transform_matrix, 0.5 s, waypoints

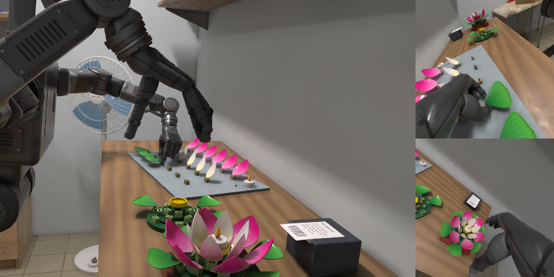R 329 -461 303, 0 0 -100, 100 0 0, 96, tips 15 -12 123, 21 106 124, 4 106 125, -13 107 122, -28 104 102. L 442 354 31, -26 -6 -97, -22 98 0, 6, tips 15 -32 124, 16 -60 125, 6 -44 70, -10 -40 61, -21 -39 55. Base. Camera 233 -1069 425, 26 94 -21, 97 -25 6
right matrix: 0.000 1.000 -0.002 0.329 1.000 0.000 0.000 -0.461 0.000 -0.002 -1.000 0.303; gripper: 0.096; thumb: 0.015 -0.012 0.123; index: 0.021 0.106 0.124; middle: 0.004 0.106 0.125; ring: -0.013 0.107 0.122; little: -0.028 0.104 0.102
left matrix: -0.941 -0.222 -0.255 0.442 -0.215 0.975 -0.055 0.354 0.261 0.003 -0.965 0.031; gripper: 0.006; thumb: 0.015 -0.032 0.124; index: 0.016 -0.060 0.125; middle: 0.006 -0.044 0.070; ring: -0.010 -0.040 0.061; little: -0.021 -0.039 0.055
base: 0.000 0.000 0.000

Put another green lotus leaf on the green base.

right matrix: 0.000 1.000 -0.003 0.329 1.000 0.000 0.000 -0.461 0.000 -0.003 -1.000 0.303
left matrix: -0.941 -0.222 -0.255 0.444 -0.215 0.975 -0.056 0.355 0.261 0.002 -0.965 0.035; gripper: 0.000; thumb: 0.015 -0.037 0.123; index: 0.016 -0.055 0.124; middle: 0.006 -0.044 0.067; ring: -0.010 -0.041 0.059; little: -0.021 -0.041 0.053
